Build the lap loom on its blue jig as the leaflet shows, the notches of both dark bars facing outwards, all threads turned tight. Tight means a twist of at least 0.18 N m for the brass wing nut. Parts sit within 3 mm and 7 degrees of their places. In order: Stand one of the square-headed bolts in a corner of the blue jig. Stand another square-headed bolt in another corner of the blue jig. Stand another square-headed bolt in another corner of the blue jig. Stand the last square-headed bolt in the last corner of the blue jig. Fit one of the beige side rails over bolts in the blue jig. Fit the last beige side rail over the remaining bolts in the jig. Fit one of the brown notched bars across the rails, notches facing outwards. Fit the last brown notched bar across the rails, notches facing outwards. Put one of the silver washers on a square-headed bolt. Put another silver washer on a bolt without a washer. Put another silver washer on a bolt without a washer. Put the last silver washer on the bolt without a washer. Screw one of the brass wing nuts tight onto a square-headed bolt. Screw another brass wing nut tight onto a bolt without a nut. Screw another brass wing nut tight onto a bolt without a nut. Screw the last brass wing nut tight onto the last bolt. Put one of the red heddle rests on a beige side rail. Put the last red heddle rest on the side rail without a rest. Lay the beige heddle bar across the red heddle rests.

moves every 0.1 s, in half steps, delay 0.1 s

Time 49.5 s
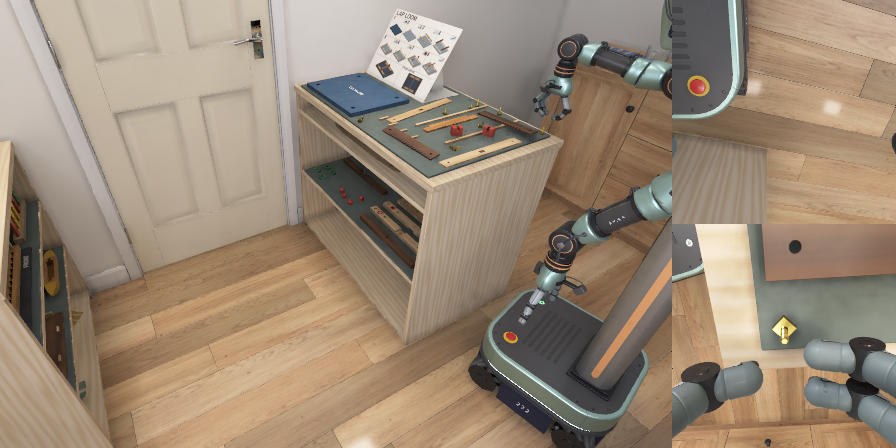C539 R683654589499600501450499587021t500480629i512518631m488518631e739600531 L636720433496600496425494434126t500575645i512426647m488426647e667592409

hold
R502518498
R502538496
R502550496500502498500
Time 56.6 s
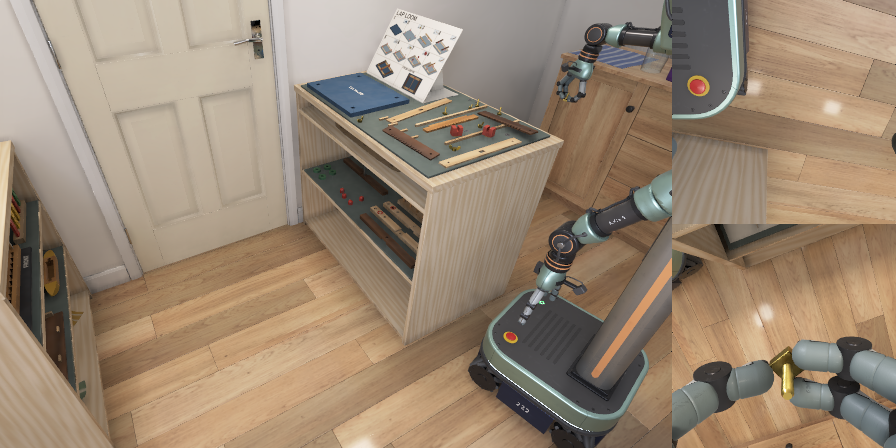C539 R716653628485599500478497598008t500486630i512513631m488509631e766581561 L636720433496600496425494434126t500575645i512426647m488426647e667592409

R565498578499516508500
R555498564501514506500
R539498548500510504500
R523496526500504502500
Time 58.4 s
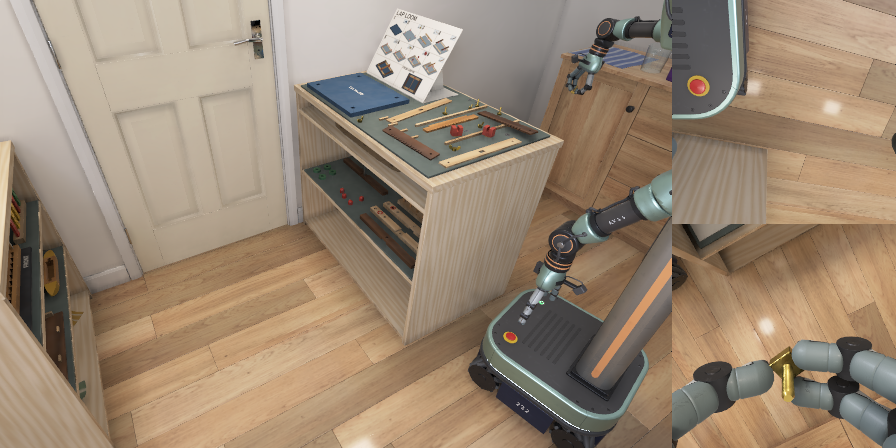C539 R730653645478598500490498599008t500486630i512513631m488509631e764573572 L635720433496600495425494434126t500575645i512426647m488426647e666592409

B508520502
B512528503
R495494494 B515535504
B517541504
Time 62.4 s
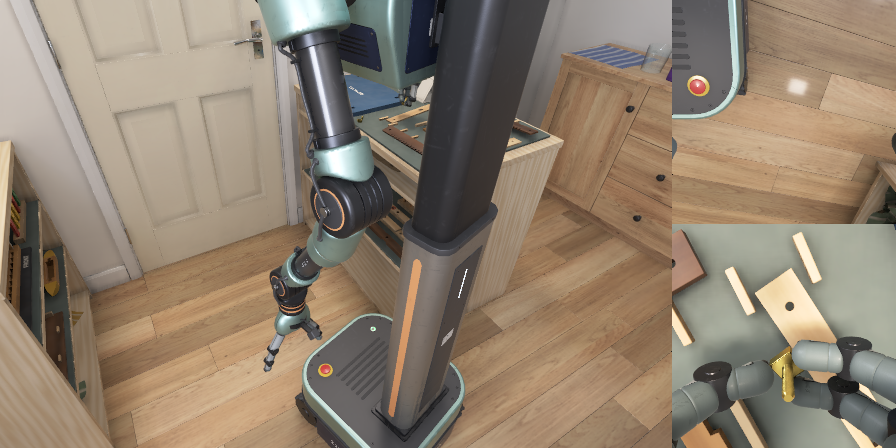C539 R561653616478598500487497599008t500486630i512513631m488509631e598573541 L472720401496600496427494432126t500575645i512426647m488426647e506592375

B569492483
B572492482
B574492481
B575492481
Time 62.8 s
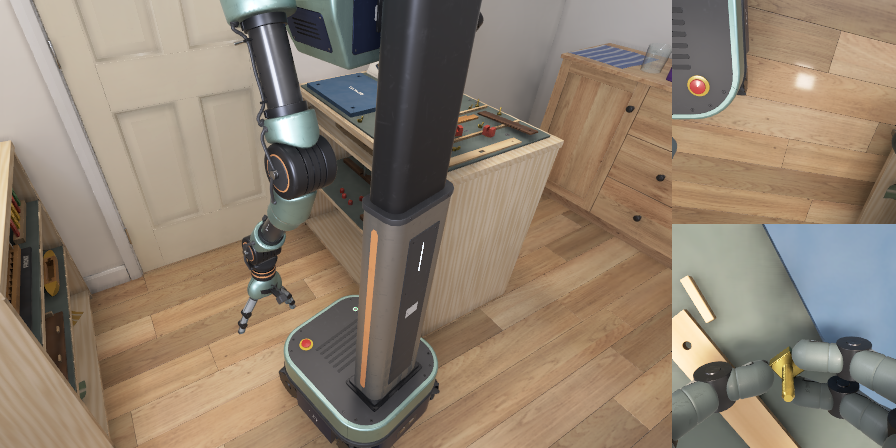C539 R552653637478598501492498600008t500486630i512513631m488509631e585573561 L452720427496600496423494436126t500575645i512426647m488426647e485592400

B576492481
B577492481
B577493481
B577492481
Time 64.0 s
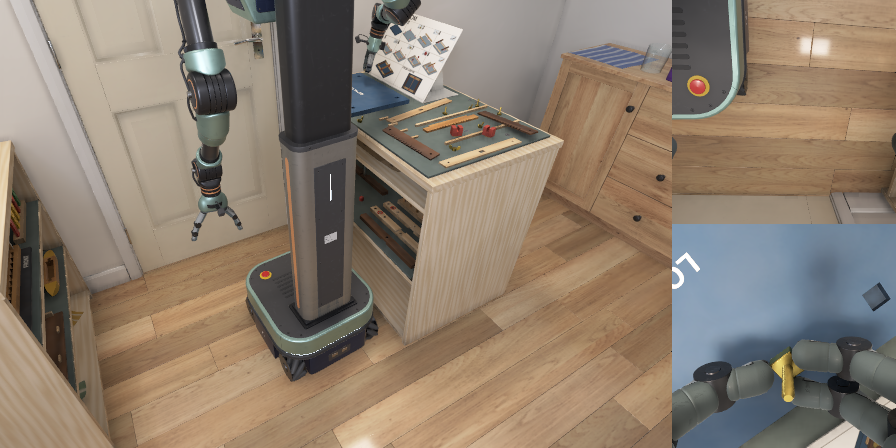C539 R531653706479598504508498600008t500486630i512513631m488509631e552573625 L400720513495600496415494448126t500575645i512426647m488426647e428592482

B548495488
B542496489
B537497491
B529498492
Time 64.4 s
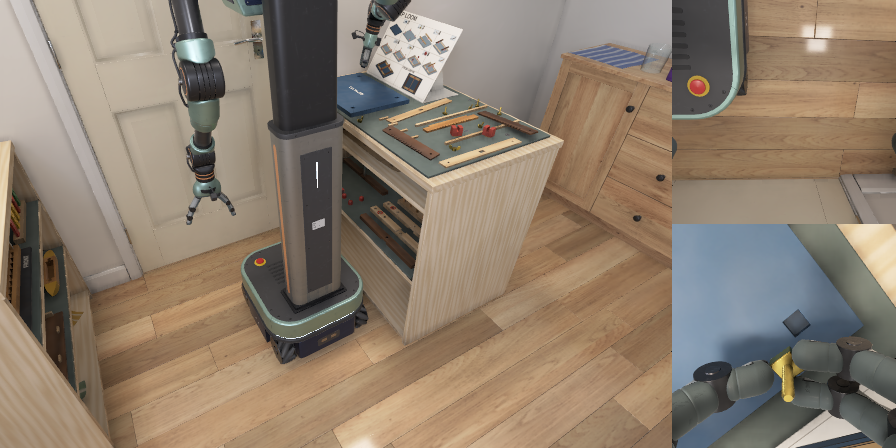C539 R528653721479598504511498599008t500486630i512513631m488509631e546573640 L391720533495600496413494451126t500575645i512426647m488426647e417592501

B524498494
B517498496
B510499498
hold
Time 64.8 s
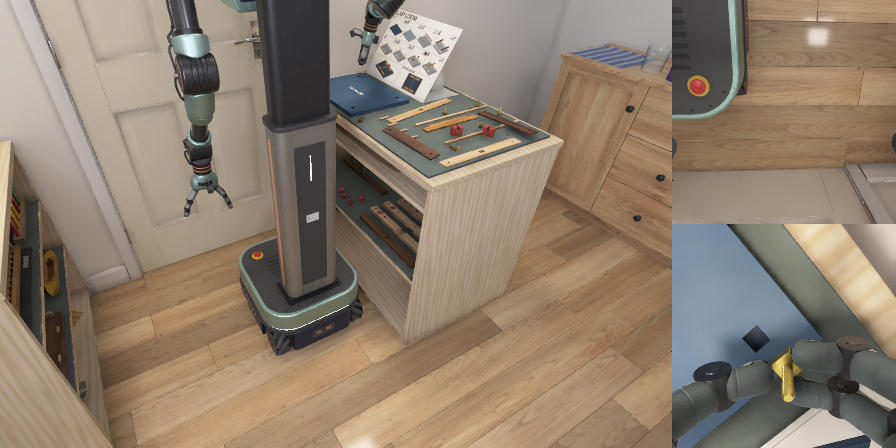C539 R526653728479598505513498599008t500486630i512513631m488509631e543573648 L387720542495600496412494453126t500575645i512426647m488426647e412592511

hold
R499496492
R492504481499498494500
R486516467499494490500
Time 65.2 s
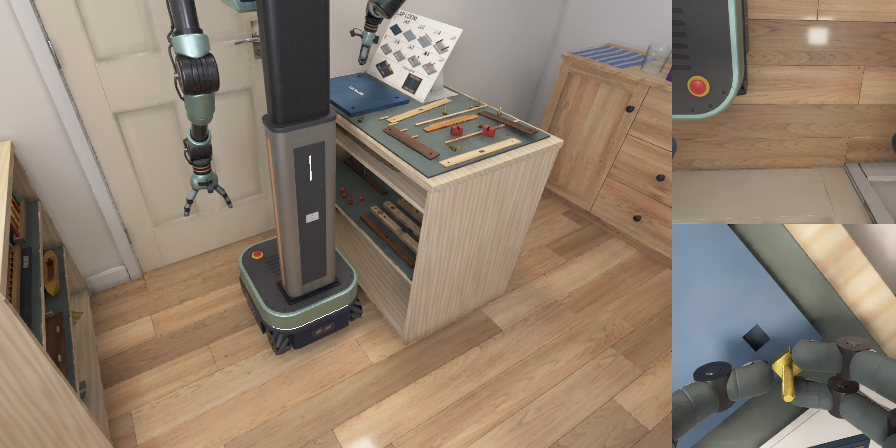C539 R527653727479598505513498599008t500486630i512513631m488509631e543573648 L387720542495600497412494453126t500575645i512426647m488426647e411592512

R484530465501494490500
R491536475501496492500
R494524485
R497508494
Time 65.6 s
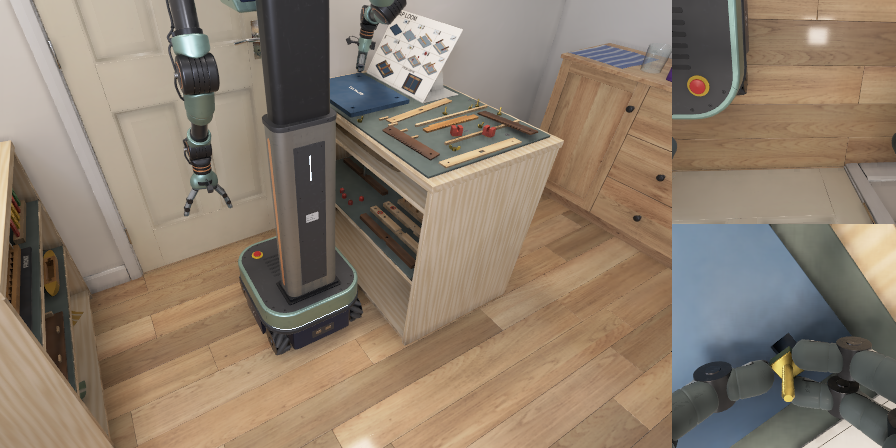C539 R524659721486599504509497600008t500486630i512512631m488509631e543577644 L386720542495600497412494453126t500575645i512426647m488426647e411592512

R500500498
hold
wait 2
R498500498
R498504500500500498500
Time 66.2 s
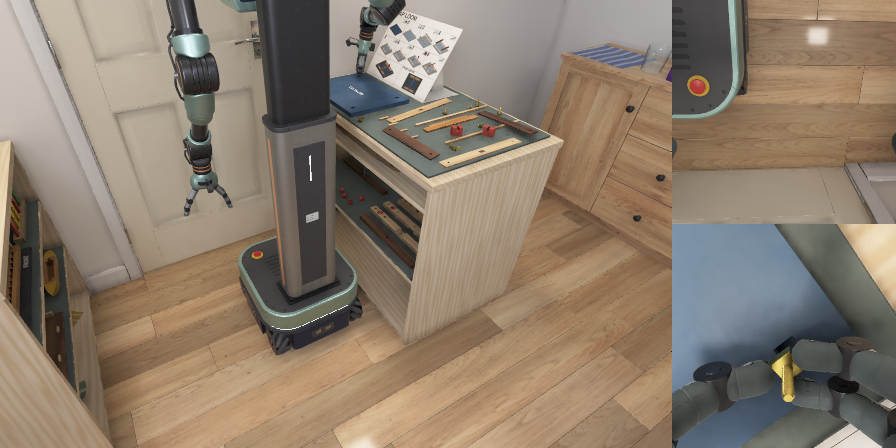C539 R524660721486599504509497600008t500486630i512513631m488509631e542577644 L387720542495600497412494453126t500575645i512426647m488426647e411592512

R496508500
R496508500500500498500
R496508498
R498506498500500498500
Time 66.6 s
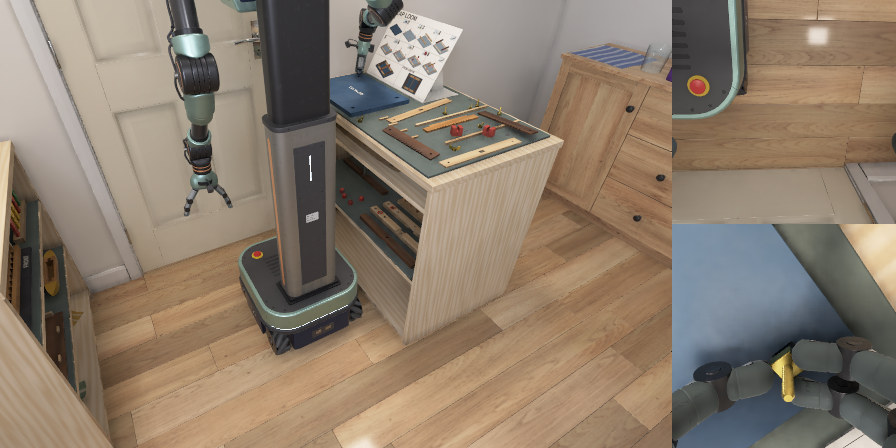C539 R524662721487599504509497600008t500486630i512513631m488509631e540578644 L386720542495600497412494453126t500575645i512426647m488426647e411592512

R500506498
R502504498
hold
R502500498
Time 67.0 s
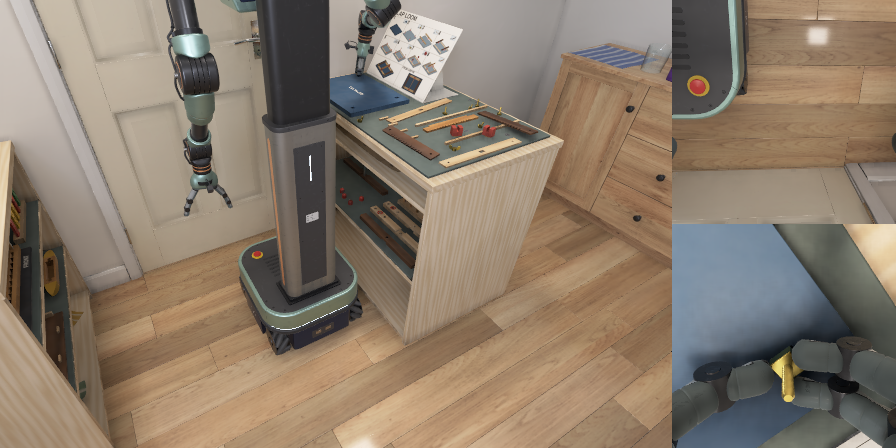C539 R524664722487599504509498600008t500486630i512512631m488509631e539579645 L386720542495600497412494453126t500575645i512426647m488426647e411592512

R502500498
R502500498500500496500
R502500498499502494500
R500500496499502488500
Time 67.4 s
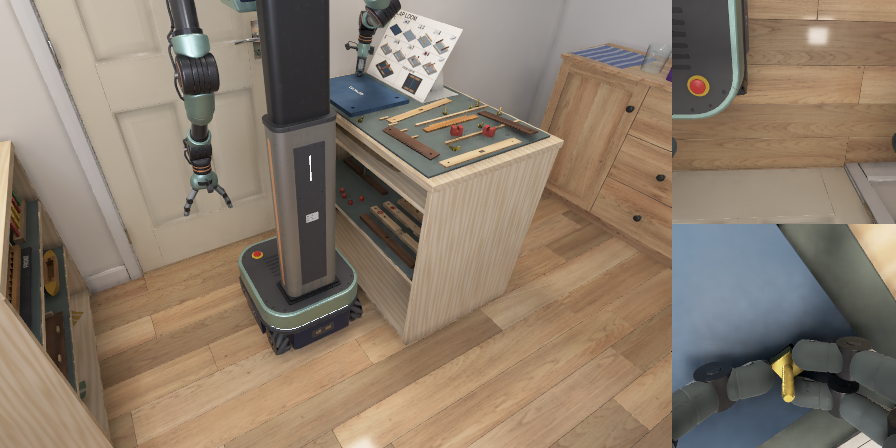C539 R524664722488599504509498600008t500486630i512513631m488509631e539579645 L387720542495600497412494453126t500575645i512426647m488426647e411592512

R498500496496500482500
R498500496496500480500i500493495m500498498
R496500498496500482500i500492495
R498498498497500488500
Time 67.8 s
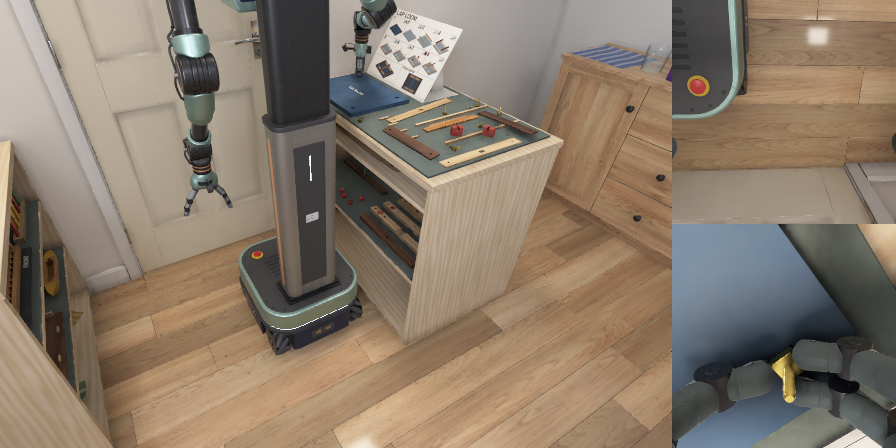C539 R524665722499600501509499600008t500486629i512513631m488509631e535581646 L386720542495600497412494453126t500575645i512426647m488426647e411592512

hold
R500498496500500500500
hold
hold
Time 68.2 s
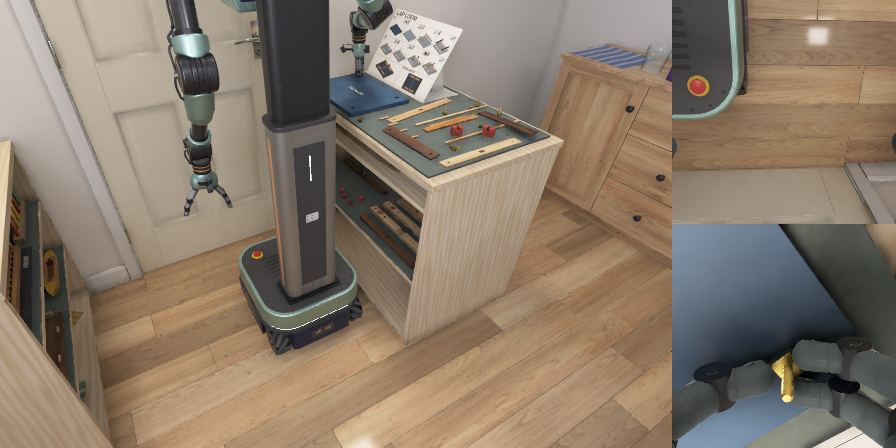C539 R524665722504600500509500600008t500486629i512513630m488509631e532581647 L386720542495600497412494453126t500575645i512426647m488426647e411592512

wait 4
R500500496
hold
hold
R500498496
Rt500504498i500494497m500498499
Rt500501499i500498499m500499500
Rt500499500i500501500m500501500
Rt500497500i500502500m500502500
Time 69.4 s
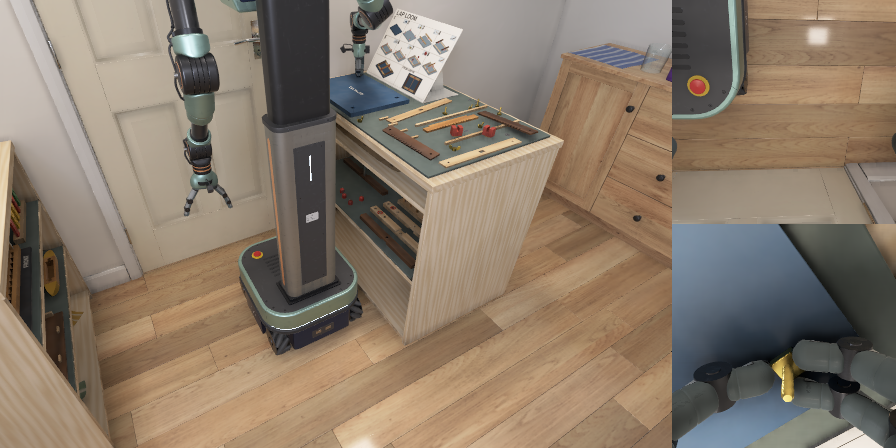C539 R524665722503600500509500600008t500486629i512513631m488509631e532581647 L386720542495600497412494453126t500575645i512426647m488426647e411592512

Rt500496500i500504500m500504500
Ri500504500m500504500
Ri500502500m500506500
hold
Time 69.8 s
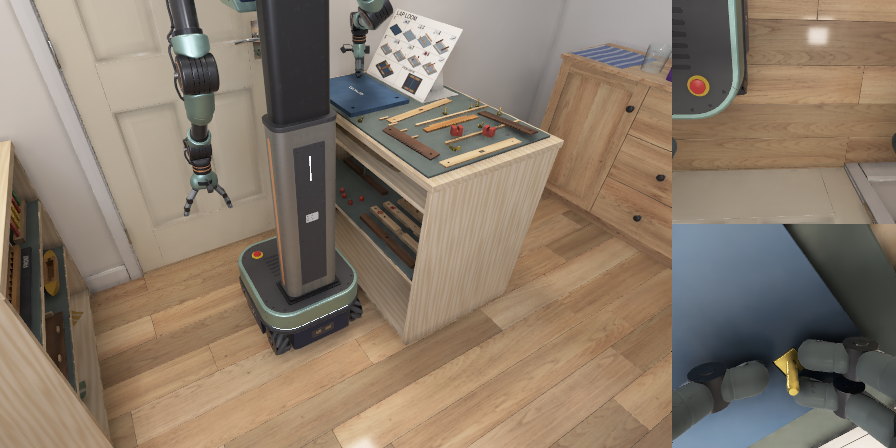C539 R524665721503600500509500600014t500483629i512516631m488512631e533582647 L386720542495600497412494453126t500575645i512426647m488426647e411592512

R500496500
R500488498
R500478498
R500464498
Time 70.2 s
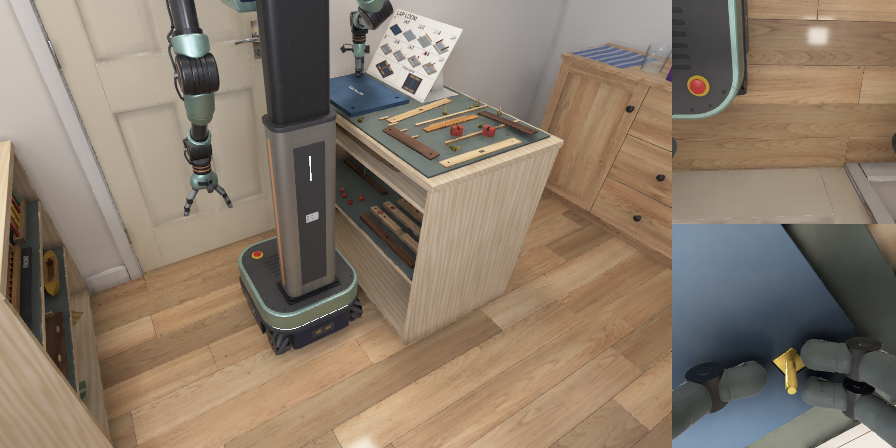C539 R524664721503600500509500600018t500482629i512517631m488517631e533581646 L386720542495600497412494453126t500575645i512426647m488426647e411592512

R498456498
R498458498
R500470498
R500482498
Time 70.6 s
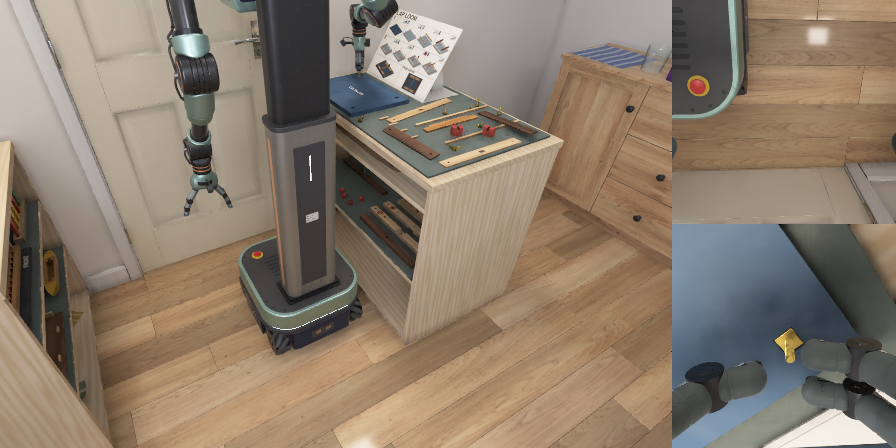C539 R524657721504600500509500600018t500482629i512517631m488517631e537580645 L387720542495600497412494453126t500575645i512426647m488426647e411592512

hold
hold
hold
hold
B495500501
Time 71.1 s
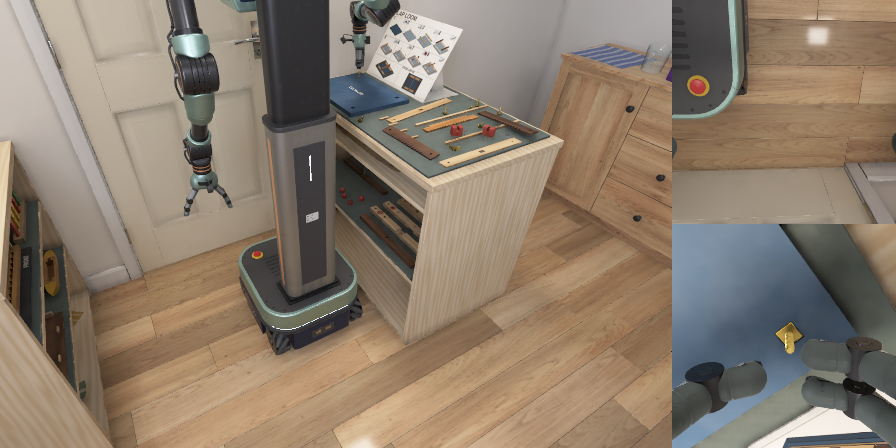C539 R524655721503600500509500600018t500482629i512517631m488517631e538579645 L386720542495600497412494453126t500575645i512426647m488426647e411592512

B489500501
B481501502
B475501503
B469501504
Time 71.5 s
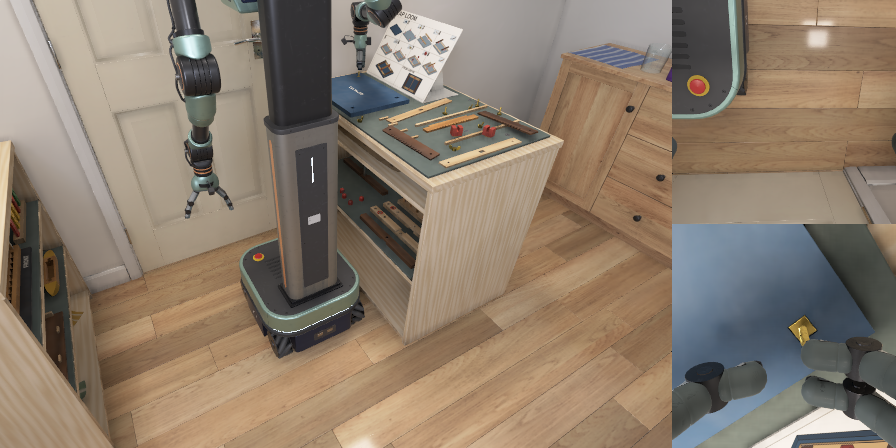C539 R526655718503600500509500600018t500482629i512517631m488517631e540579642 L389720538495600496412494452126t500575645i512426647m488426647e413592509

B464501505
B457501505
B453501506
B448502506
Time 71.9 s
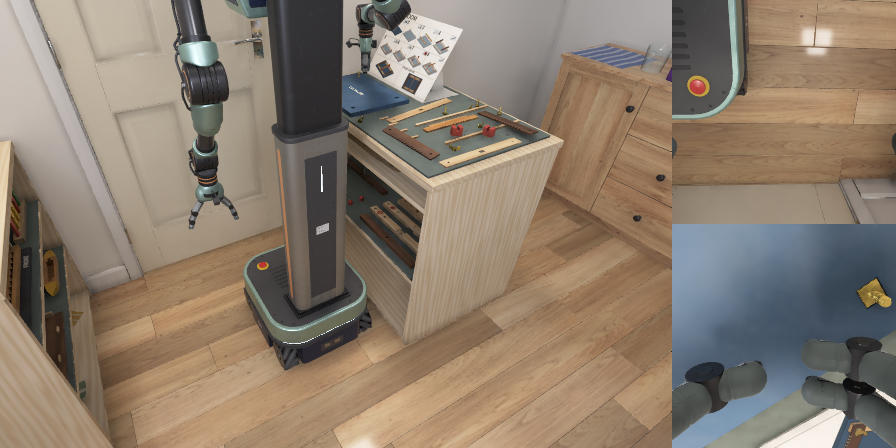C539 R531655705504600500507500600018t500482629i512517631m488517631e546579631 L397720523495600496413494451126t500575645i512426647m488426647e421592495

B443502507
B439502507
B434502508
B432502509
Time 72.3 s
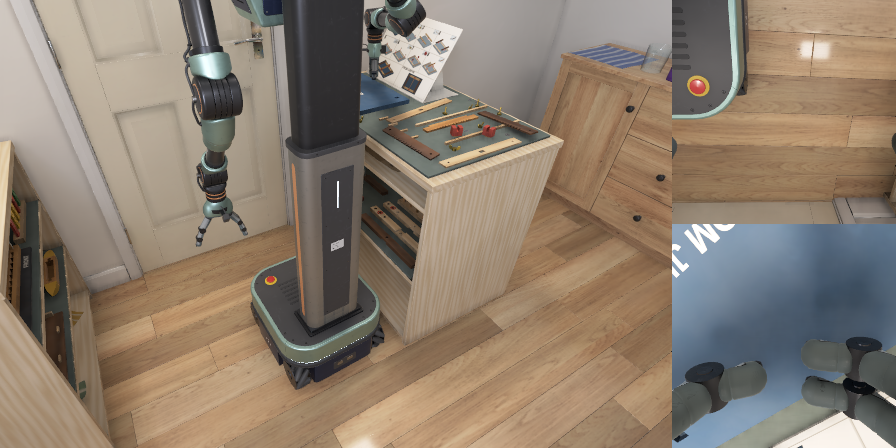C539 R539655685503600500505500600018t500482629i512517631m488517631e555579612 L409720501495600496414494449126t500575645i512426647m488426647e433592474

B429502509
B428502509
B425502509
B423502510
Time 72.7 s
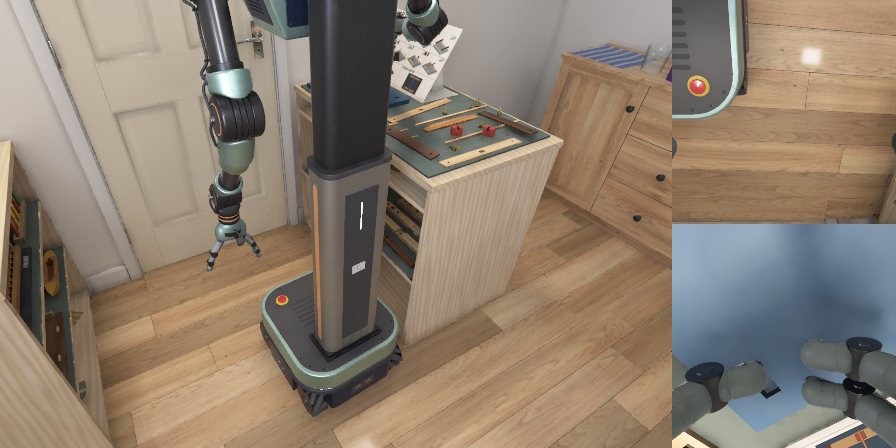C539 R550655661503600500503500600018t500482629i512517631m488517631e568579589 L425720474495600496415494447126t500575645i512426647m488426647e449592448

B422502510
B422502510
R500496498 B421502510
B422502510
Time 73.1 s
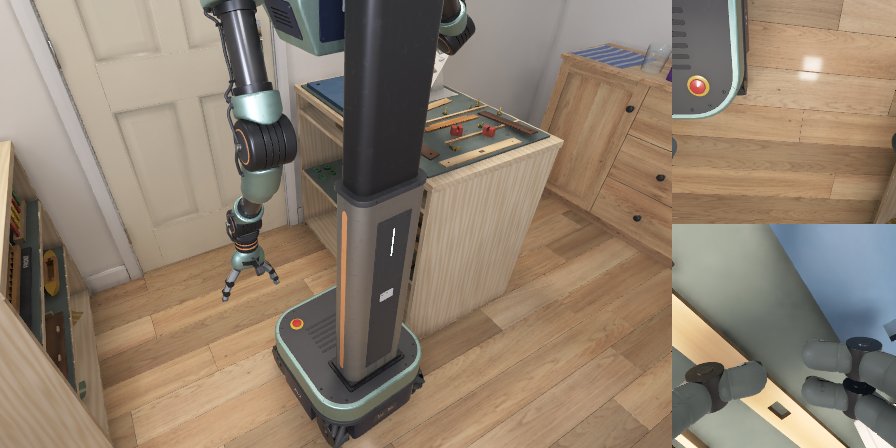C539 R563655636503600500500500600018t500482629i512517631m488517631e582579565 L442720445495600496417494445126t500575645i512426647m488426647e467592420

B423502510
B426502509
B427502509
B431502508
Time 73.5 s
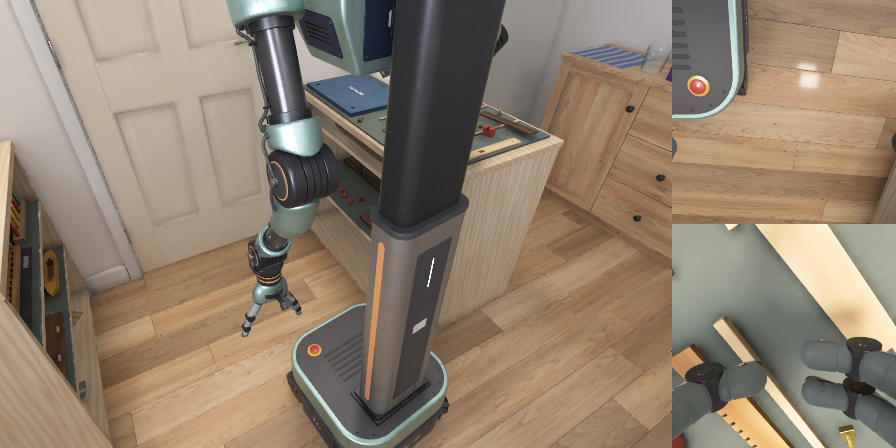C539 R576655611503600500497500600018t500482629i512517631m488517631e597579540 L461720417495600496418494443126t500575645i512426647m488426647e486592393

B434502508
B437502508
B442501508
B445501507
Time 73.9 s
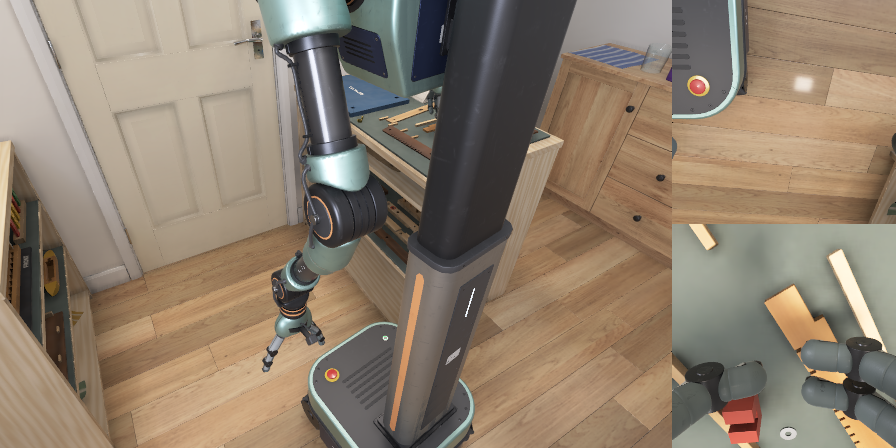C539 R588655590503600501495500600018t500482629i512517631m488517631e611579520 L477720393495600496420494441126t500575645i512426647m488426647e503592370

B452501506
B456502505
B461502505
B467501504
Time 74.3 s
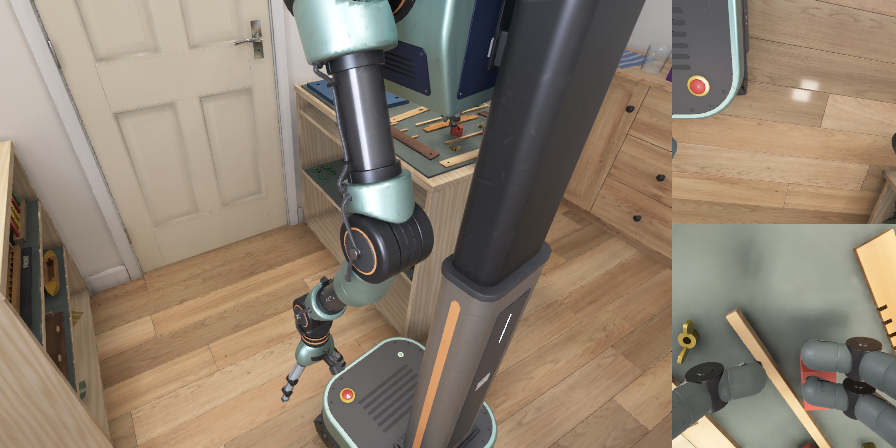C539 R597655575503600501493500600018t500482629i512517631m488517631e621579504 L489720377495600496421494439126t500575645i512426647m488426647e517592353

B473501503
B480500502
B486501502
B493500501
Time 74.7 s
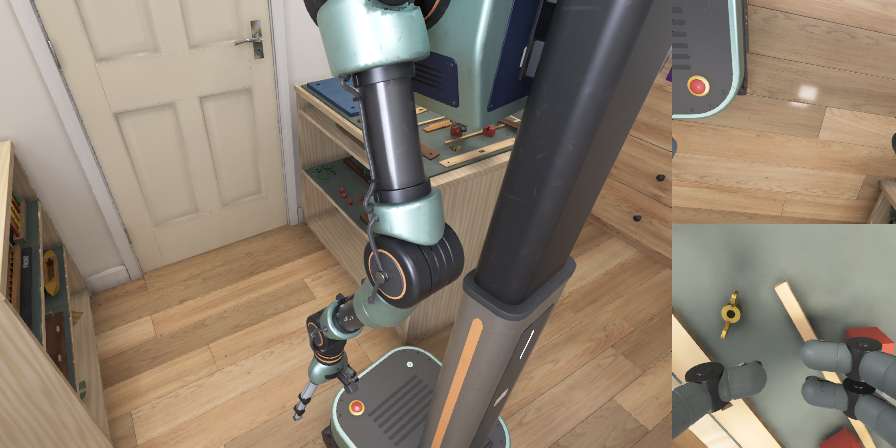C539 R601655567503600501492500600018t500482629i512517631m488517631e628579496 L496720368495600496421494439126t500575645i512426647m488426647e524592343

B498498500
B501491498
B502481496
B503470494
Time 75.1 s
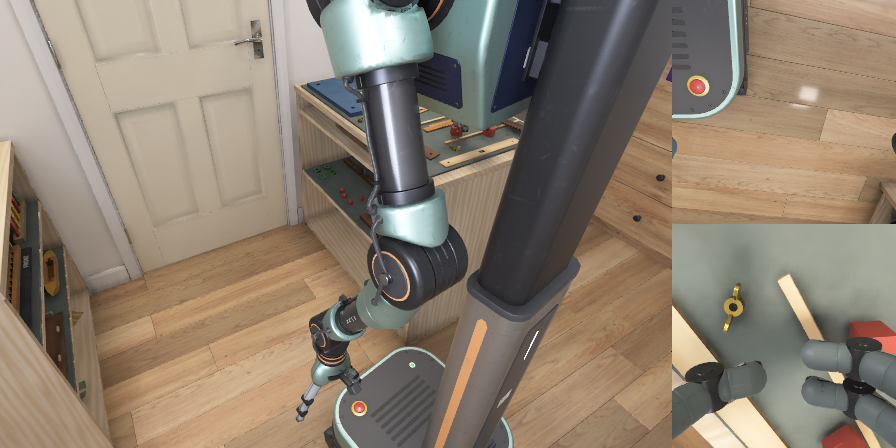C539 R603654568504600501493500600018t500482629i512517631m488517631e630579495 L497720368496600496421494439126t500575645i512426647m488426647e526592342

B504460492
B505451490
B506444488
B507439486
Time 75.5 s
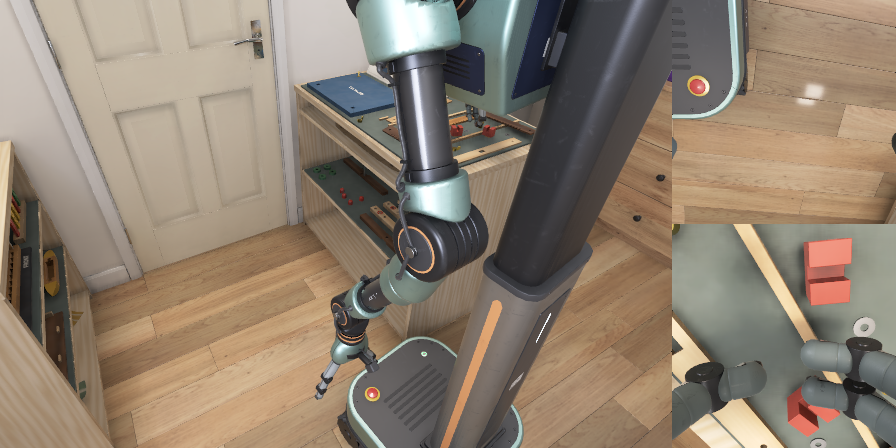C539 R619655579503600501495500600018t500482629i512517631m488517631e642579504 L509720382495600496420494441126t500575645i512426647m488426647e536592354

B507433485
B507429485
B507427485
B507427484
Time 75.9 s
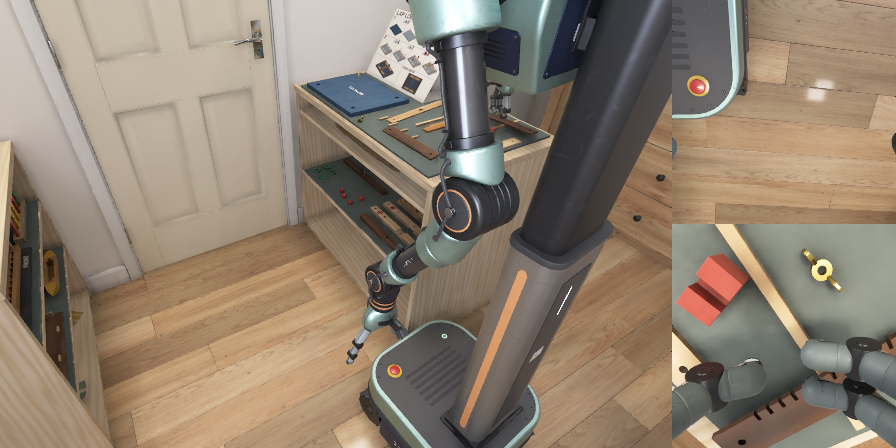C539 R646655596504600500499500600018t500482629i512517631m488517631e665579520 L527720404495600496417494444126t500575645i512426647m488426647e553592374

B507428484
B507432485
B507435486
B506442487
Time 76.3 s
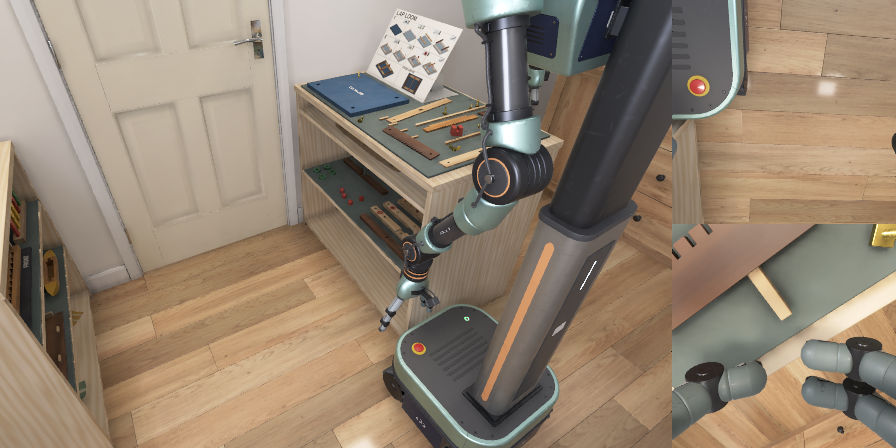C539 R676655613503600500504500600018t500482629i512517631m488517631e691579536 L549720427495600496415494448126t500575645i512426647m488426647e573592395

B505449489
B504458491
B504467493
B503476494
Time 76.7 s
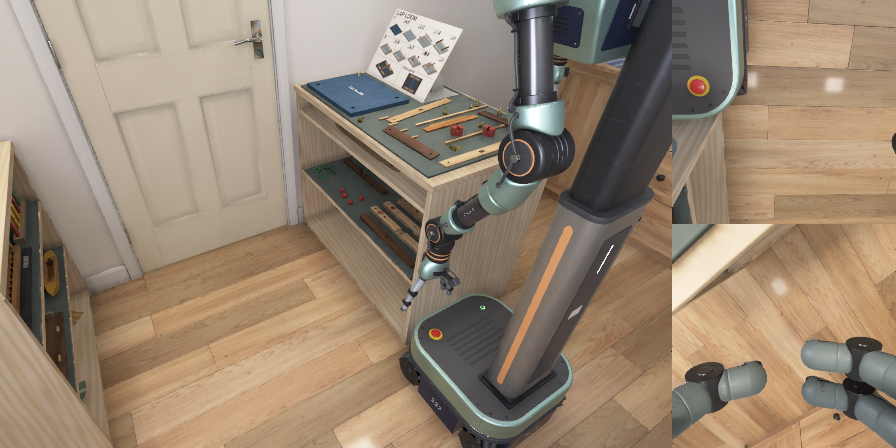C539 R697655624503600500507500600018t500482629i512517631m488517631e711579547 L564719441495600496413494450126t500575645i512426647m488426647e588592411

B501487497
hold
hold
hold
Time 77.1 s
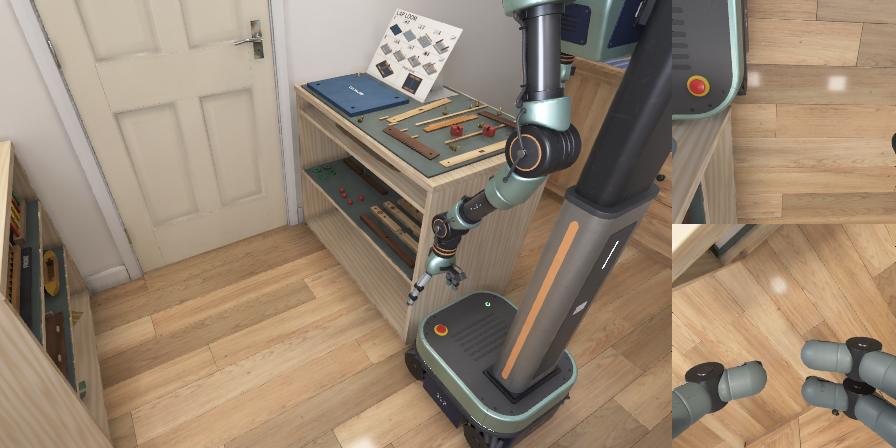C539 R702655627503600500507500600018t500482629i512517631m488517631e717579551 L567720445495600496413494451126t500575645i512426647m488426647e592592415

hold
hold
hold
hold
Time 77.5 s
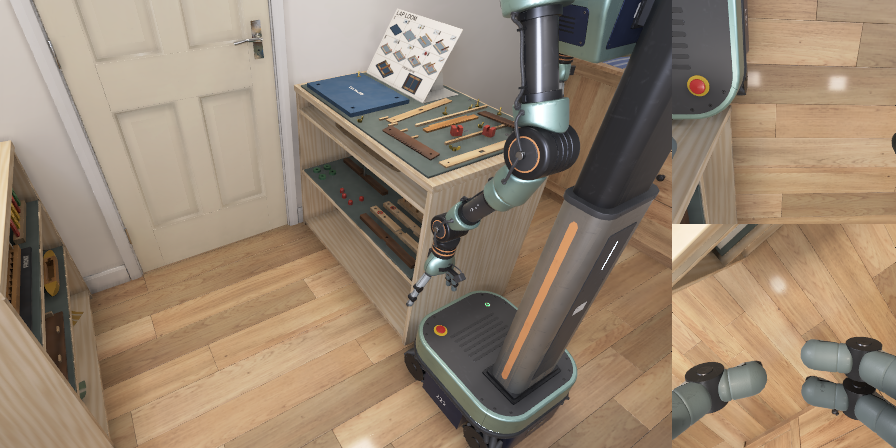C539 R701655626503600500507500600018t500482629i512517631m488517631e717579551 L567720445495600497413494451126t500575645i512426647m488426647e592592415

hold
hold
R472496499500488500500t500498501i500502500m500502500
R444496500500476502500
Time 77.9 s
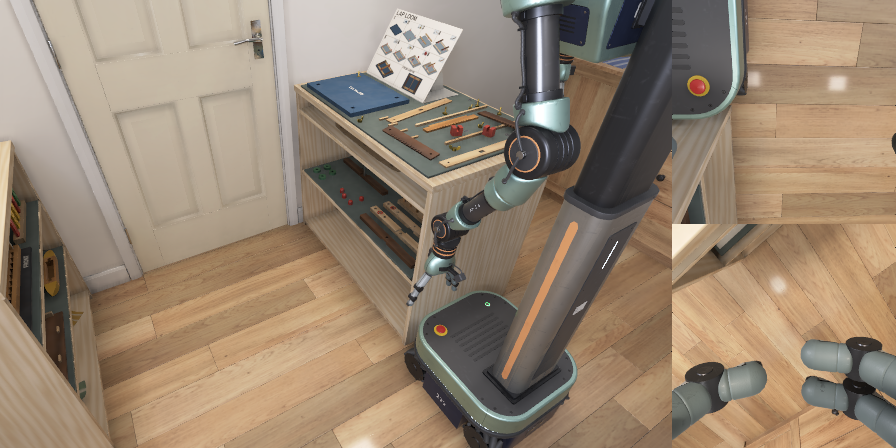C539 R701655626503600500507500600018t500482629i512517631m488517631e717579551 L567720445495600497413494451126t500575645i512426647m488426647e592592415

R414496501500464502500t500499500
R398498501498456502500
R386496502498452502500
R386496502498450502500
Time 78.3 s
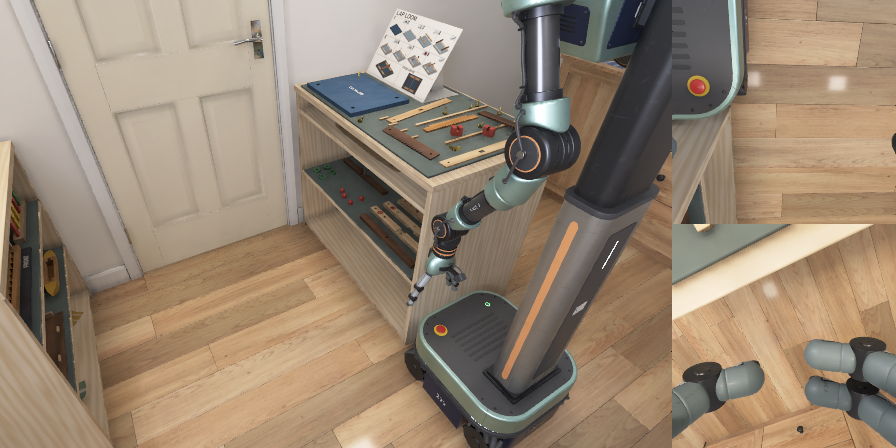C539 R683655627502600500480501598021t500481629i512519631m488519631e708583552 L567720445495600496413494451126t500575645i512426647m488426647e592592415

R394496501500452502500
R401496501500456502500
R418496501500464502500
R430496501500470502500
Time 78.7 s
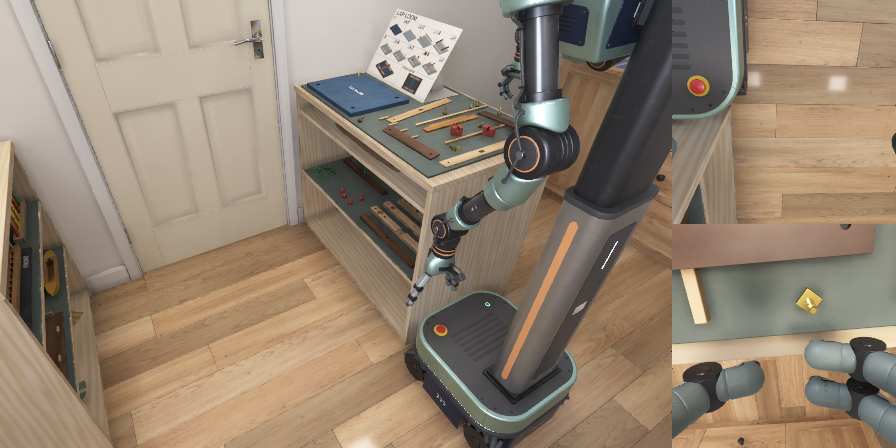C539 R662654628500600500450500586021t500481629i512519631m488519631e691587554 L567720445495600496413494451126t500575645i512426647m488426647e592592415

R460498498500482500500
R486498498
hold
hold
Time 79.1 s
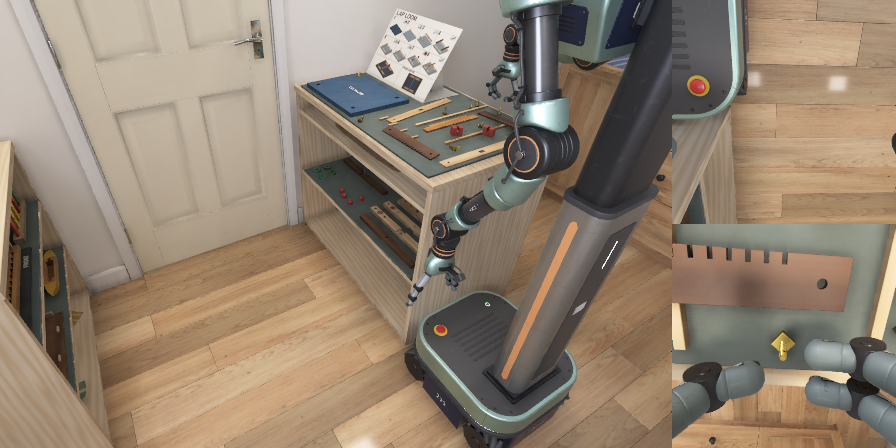C539 R654654628500600500441501580021t500481629i512519631m488519631e683587555 L567720445495600497413494451126t500575645i512426647m488426647e592592415

hold
hold
R508516501
R517534504
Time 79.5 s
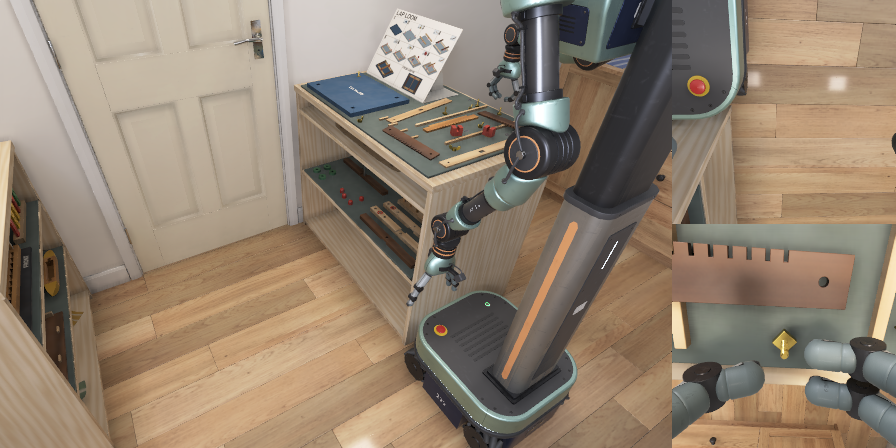C539 R655654628500600500441500581021t500481629i512519631m488519631e684587555 L567720445495600497413494451126t500575645i512426647m488426647e592592415

R514550502
R506554501502502502500
R500548498
R500536498
